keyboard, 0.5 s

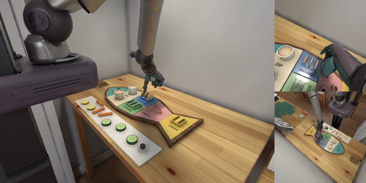R 65 312 750, -18 96 21, 76 0 64, 43, tips 15 7 124, 15 86 125, 6 43 74, -10 40 66, -21 39 60. Base. Camera 413, -1 40 91, 100 2 0

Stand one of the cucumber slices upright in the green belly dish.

> a2 r1 s2 B -104 -2 -0.4
